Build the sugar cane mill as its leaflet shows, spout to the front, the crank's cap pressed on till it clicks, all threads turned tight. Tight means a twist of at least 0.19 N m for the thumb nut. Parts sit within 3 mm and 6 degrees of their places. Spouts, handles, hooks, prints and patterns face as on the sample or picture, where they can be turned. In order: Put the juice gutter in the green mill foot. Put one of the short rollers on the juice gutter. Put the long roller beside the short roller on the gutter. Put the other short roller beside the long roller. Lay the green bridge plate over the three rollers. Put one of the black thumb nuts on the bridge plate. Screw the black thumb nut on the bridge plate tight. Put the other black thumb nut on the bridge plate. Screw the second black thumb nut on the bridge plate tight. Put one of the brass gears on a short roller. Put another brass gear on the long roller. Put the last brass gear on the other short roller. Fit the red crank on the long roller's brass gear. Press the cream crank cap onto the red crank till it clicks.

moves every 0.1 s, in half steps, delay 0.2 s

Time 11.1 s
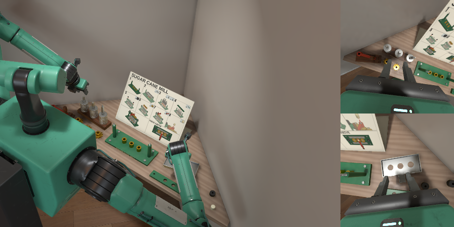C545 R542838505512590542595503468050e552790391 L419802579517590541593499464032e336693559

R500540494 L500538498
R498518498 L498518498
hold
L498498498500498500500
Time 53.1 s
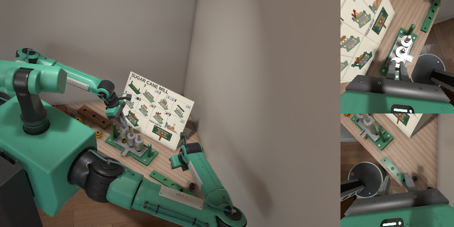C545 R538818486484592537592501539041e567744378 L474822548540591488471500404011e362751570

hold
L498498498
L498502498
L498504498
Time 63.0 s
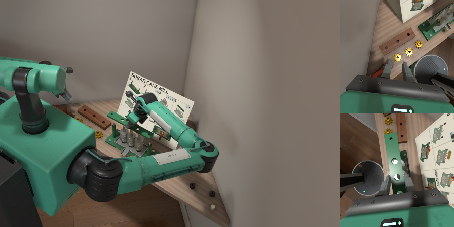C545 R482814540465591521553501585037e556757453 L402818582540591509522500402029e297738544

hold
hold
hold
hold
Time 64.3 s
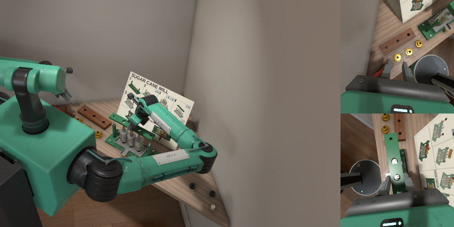C545 R483818541466592521552501585037e555759453 L401818582540591509522500402029e297738544

R500508498
R500508498
R500506498
R502506498
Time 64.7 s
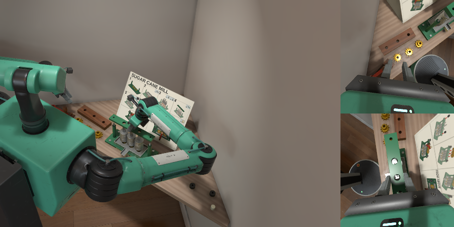C545 R483821541466592521553501585037e554760453 L401818582540591509522500402029e297738544

R500508496
R500508496e498500504
R500508496
R500508498
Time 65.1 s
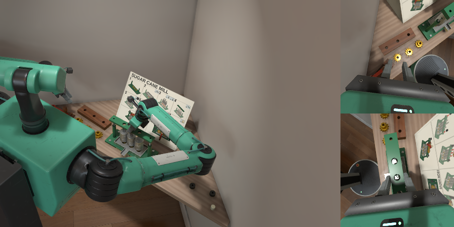C545 R483823541466592521553501585037e554761453 L401818582540591509522500402029e297738544

R500508498
R500508496
R500508496
R502508498
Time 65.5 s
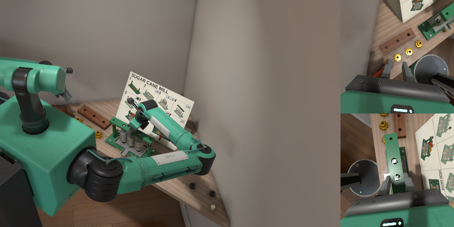C545 R483826541466592521553501585037e554762453 L401818582540591509522499402029e297738544

R500506498
R500506496
R500508496
R502508498
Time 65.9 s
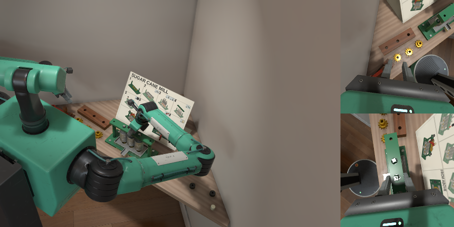C545 R483828541465592521553501585037e553763453 L401818582540591509522500402029e297738544

R500508498
R500508496
R500508496
R502508498
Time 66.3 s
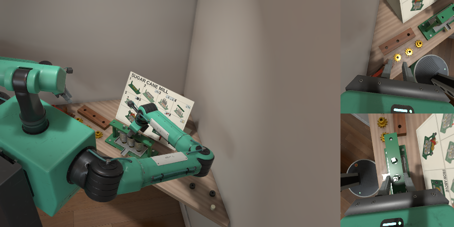C545 R483831541466592521553501585037e553764453 L401818582540591509522500402029e297738544

R500504498
hold
hold
R500498496500500500514
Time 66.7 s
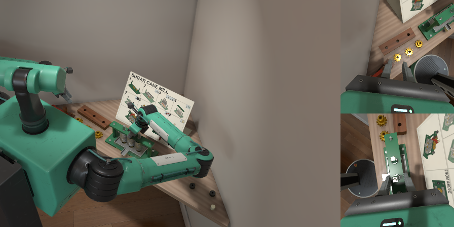C545 R483833541465592521553501585037e552766453 L401818582540591509522500402029e297738544

hold
R502496496
hold
R500498498
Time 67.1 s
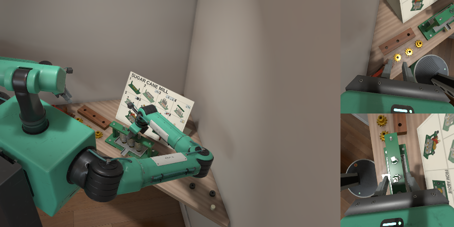C545 R483833541465592521553501585051e552766453 L401818582540591509522500402029e297738544

hold
hold
hold
R500476496
R500452496
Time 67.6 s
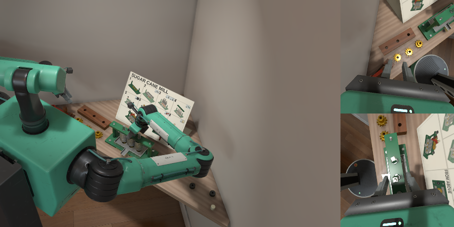C545 R483833541466592521553501585051e552765453 L401818582540591509522500402029e297738544

R502432498
R502422494500502500500
R515434485500508500500
R533458474500516500500
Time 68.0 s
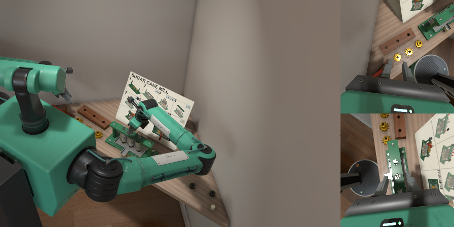C545 R483821541466592521553501585051e554761453 L401818582540591509522500402029e297738544

R552486460500524500500
R566504451502532500500e533492430
R573516445502536502500
R573522445500536502500
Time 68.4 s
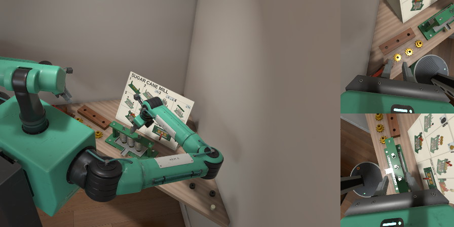C545 R492814535469592526565500576051e559756446 L401818582540591509522499402029e297738544

R573526447500536500500
R573528447500536500500
R573530445500536500500
R575530445502536500500
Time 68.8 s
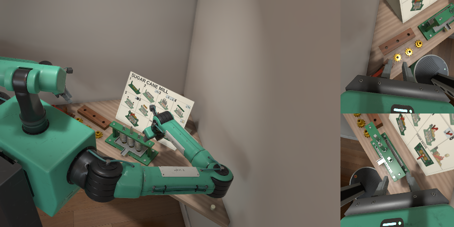C545 R508820523477591534584500555051e566756427 L401818582540591509522500402029e297738544

R573530445502536500500e508494426
R573532445500536500500
R575530445500536500500
R573530445502536500500
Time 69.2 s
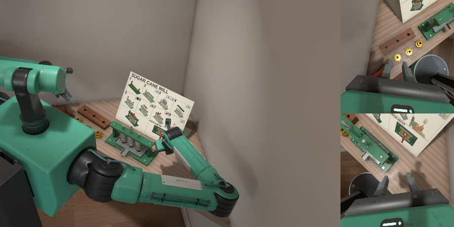C545 R524826511488591540596500530051e568756409 L401818582540591509522500402029e297738544

R573532445502536500500
R573534443500536500500
R575536443500536498500
R573540445500536498500e494494460
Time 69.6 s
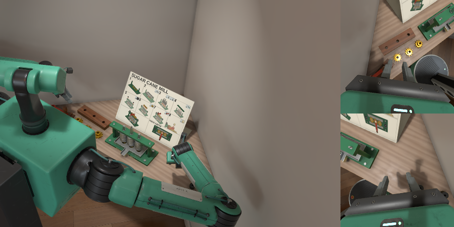C545 R541834499499591542600500502051e568755393 L402818582540591509522500402029e297738544

R566544451500532500500e495494470
R556546459502526500500e495500480
R537540472500518498500
R517530485500510500500
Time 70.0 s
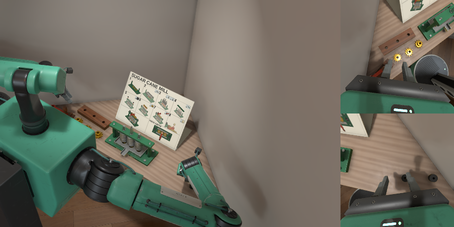C545 R556843488510591541597500477051e566754383 L402818582540591509522500402029e297738544

R506516494
hold
hold
hold
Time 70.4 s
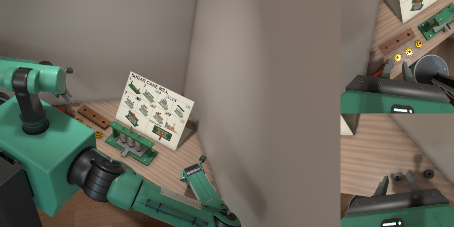C545 R560849485512591541595500470051e566755382 L402818582540591509522500402029e297738544

hold
hold
R496498500
hold
R498498500
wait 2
R500514498
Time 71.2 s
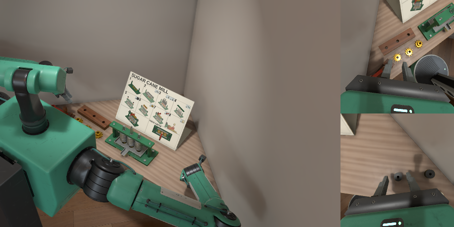C545 R560849485512591541596500470051e566755382 L402818582540591509522500402029e297738544

R500530498
R500534500500502500500
R500528498
R498516498
hold
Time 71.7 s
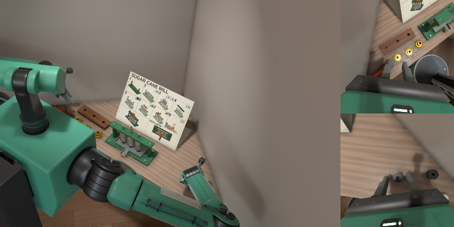C545 R560854485513591540595500470051e565758383 L402818582540591509522500402029e297738544

hold
R500498498500500500460
R500498498500500500460
R500498498500500500460
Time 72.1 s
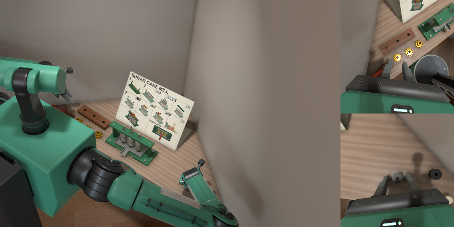C545 R560857485513591540595500470051e565759384 L402818582540591509522500402029e297738544

R500498498500500500472
hold
hold
R492478502
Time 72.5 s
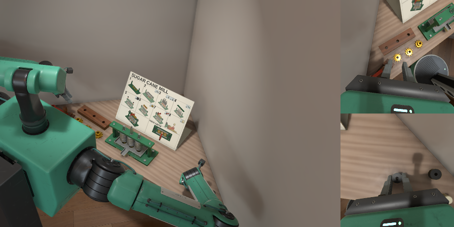C545 R560857485513591540595500470027e565759384 L402818582540591509522500402029e297738544

R480460507500498498500
R453452520500496498500
R428450533500494500500
R414456542500492500500e506510542
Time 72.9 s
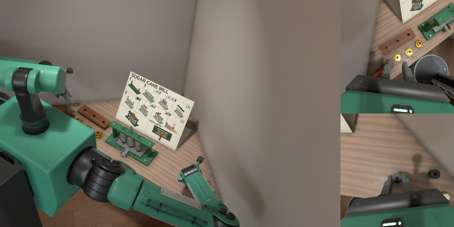C545 R557851486513591540596499470027e565758383 L402818582540591509522500402029e297738544

R410462544500492500500
R408466544500492500500
R406470544500490502500
R408472544500490500500
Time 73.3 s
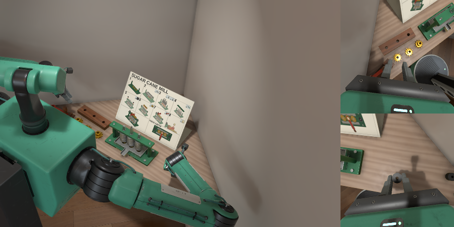C545 R538842496511591541597499476027e566760391 L402818582540591509522500402029e297738544

R406474544500492500500e492528578
R406474544500492500500e488526584
R406474544500492500500e482530585
R408474544502492500500e476528589
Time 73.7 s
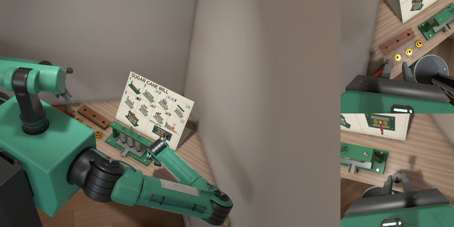C545 R517836506508591541598500483027e565767406 L402818582540591509522500402029e297738544

R408474544502492500500e474524591
R406472544500490500500e468522593
R406472544500490500500e461518594
R408474544500492500500e455516594
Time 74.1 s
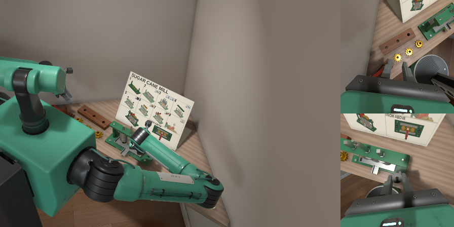C545 R496831517505590542599499489027e560773426 L401818582540591509522500402029e297738544

R408476544500492502500e452512592
R410474546502492502500
R410476548502492500500
R413478554500490500500
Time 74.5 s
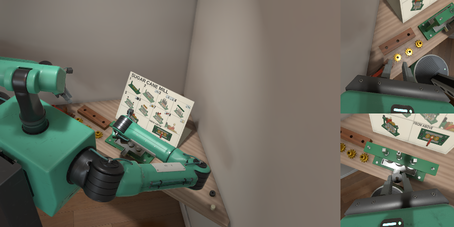C545 R476825527502591542600500496027e551777447 L401818582540591509522500402029e297738544

R419480560500490500500
R441490565502494500500
R467502566502496500500
R501512562
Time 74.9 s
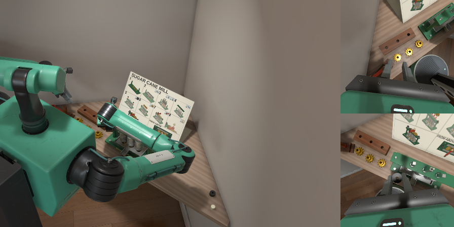C545 R457821541500591542600499502027e537778465 L401818582540591509522500402029e297738544

R525518553
R528518537
R517514519
R506508506500498500500
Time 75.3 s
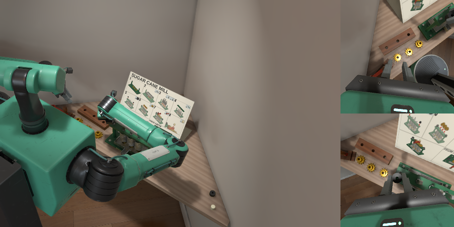C545 R458825554499591542600499504027e530777472 L401818582540591509522500402029e297738544

hold
hold
hold
hold
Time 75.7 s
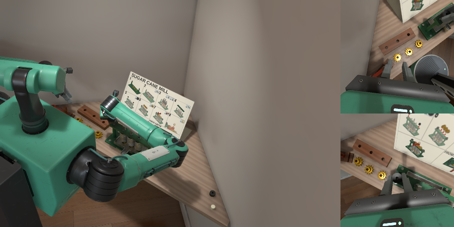C545 R459827556499591542600499504027e530777472 L401818582540591509522500402029e297738544

hold
R502498496
hold
R502498496
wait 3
R500500496
R500502498
R500506498
R500506498
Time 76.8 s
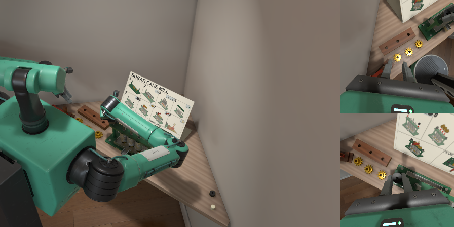C545 R459827556499591542600499504027e530777472 L401818582540591509522500402029e297738544

R502506498
R502506498
R500504496500500502500
hold
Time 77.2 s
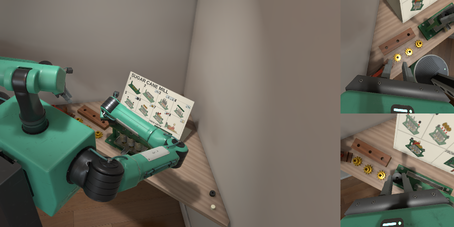C545 R460828556499591542600499504027e530778472 L401818582540591509522500402029e297738544

hold
R500498498
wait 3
R500498498500500500514
hold
hold
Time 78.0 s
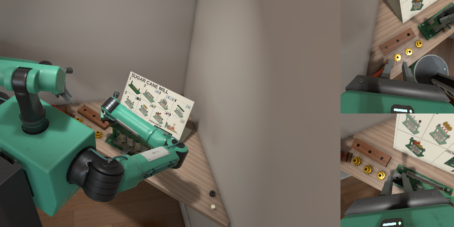C545 R460829556498591542600500504027e530778471 L401818582540591509522500402029e297738544

hold
R502498496498500500500
R500502496492500500500
R500502496486500499500
R500502496476500499500
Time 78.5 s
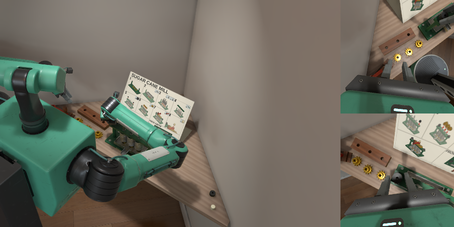C545 R460829556499591542600500504041e530778472 L401818582540591509522500402029e297738544

R500500496470500499500
R500500496468500500500
R500500494468500500500
R500496494472500499500
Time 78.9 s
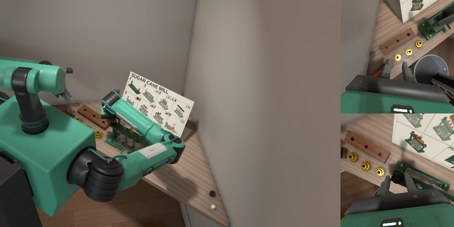C545 R459830556499597526600500504041e526776476 L401818582540591509522500402029e297738544

R500496496478500499500
R500498496484500499500
R500498496490490500500
R502498496496462498500
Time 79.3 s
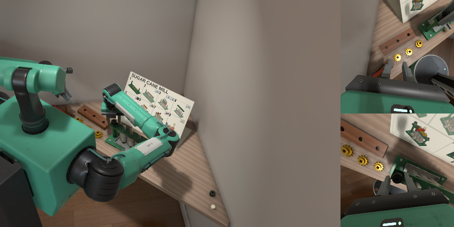C545 R460830555499600504600500504041e520773482 L401818582540591509522500402029e297738544

R500498498500436498500
R500498498500416500500
R500498496500406500500
R502498498500402500500
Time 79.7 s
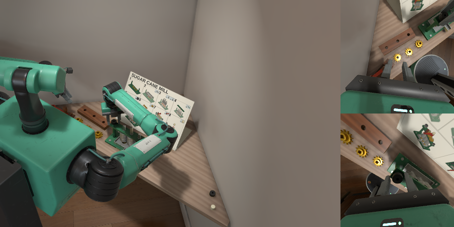C545 R459830555500600500595500531041e519770484 L401818582540591509522500402029e297738544

R500498498500402500500
R500498498500402502500
R500498496500402500500
R502498498500402500500
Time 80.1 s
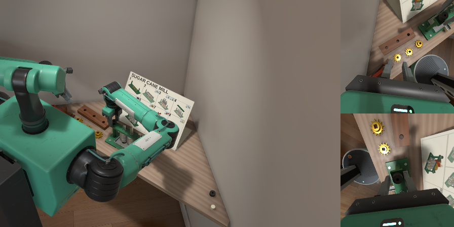C545 R460830555500600500549500587041e520765486 L401818582540591509522500402029e297738544

R500498498500402500500
R500498496500404500500e498492504
R500496496500404500500
R500498496500402500500
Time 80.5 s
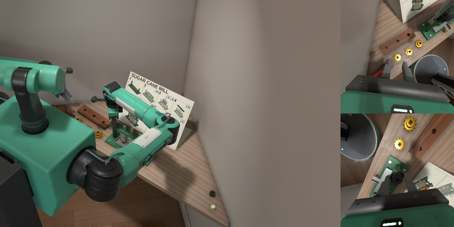C545 R460830555500600500477501597041e521761487 L401818582540591509522500402029e297738544

R500498498500406500500
R500498498500418500500
R500498498500438500500
R500498496500470500500
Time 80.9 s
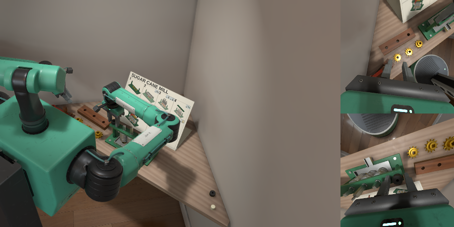C545 R459830555500600500417500556041e521758488 L401818582540591509522500402029e297738544

R500498496500492500500
hold
hold
R502498498500514500460
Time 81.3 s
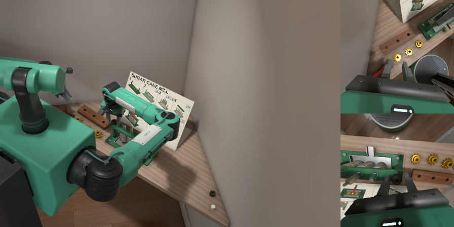C545 R459830555500600500405500531041e521756488 L401818582540591509522500402029e297738544

R504496500500530502500
R504496500500550502500
R502498498500570500500
R502498498500588500500
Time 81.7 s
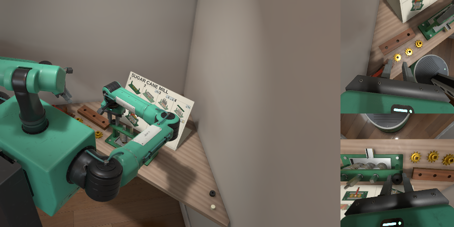C545 R460830555500600499409500541027e522757488 L401818582540591509522500402029e297738544

R502496498500602500500
R502496498500606500500e494522496
R504496498500606500500
R504496498500608500500
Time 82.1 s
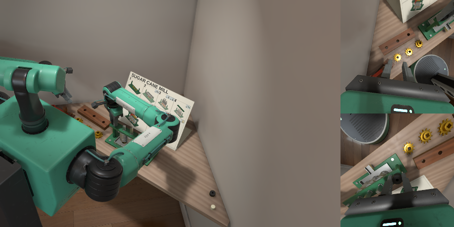C545 R460830556499600499452500588026e521759487 L401818582540591509522499402029e297738544

R504496498500608500500
R504496498500608500500
R504496496500608500500
R504496496500606500500
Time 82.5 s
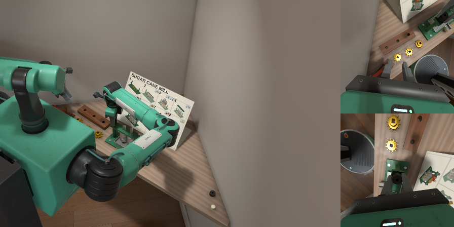C545 R459830556500600500531500595026e521764486 L401818582540591509522499402029e297737544

R504496496498606500500e488528495
R502496496500608500500
R502496496500608500500
R502496496498608500500
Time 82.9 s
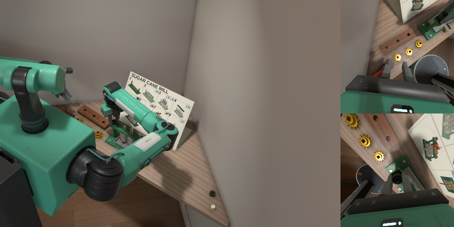C545 R460830556500600500591500542026e520769485 L401818582540591509522499402029e297738544

R502496496500608500500
R502496496500606500500
R502496496500606500500
R502496496500608500500e480532493
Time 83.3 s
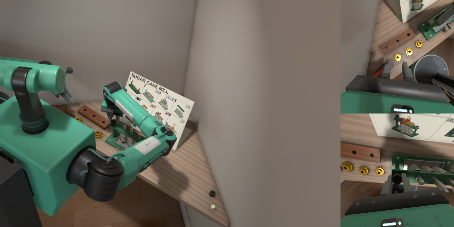C545 R460830556500600500592500462026e518774483 L401818582540591509522499402029e297738544

R502496496500606500500
R502496496500594500500
R502496498500570500511
R502496498500510500500
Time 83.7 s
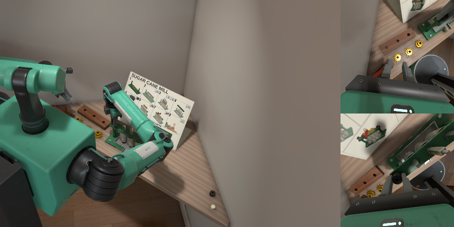C545 R460830556500600500535500406026e515781481 L401818582540591509522499402029e297738544

R500496498500450500500
R498498496500414500500
R500498496500398502500
R500498498500394502500
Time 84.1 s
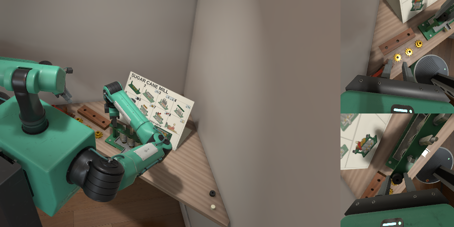C545 R460830556500600499525499403037e514781481 L401818582540591509522500402029e297738544

R500498498500392500500
R500496496500392500500
R500498496500392500500
R500498496502390500500e504480508
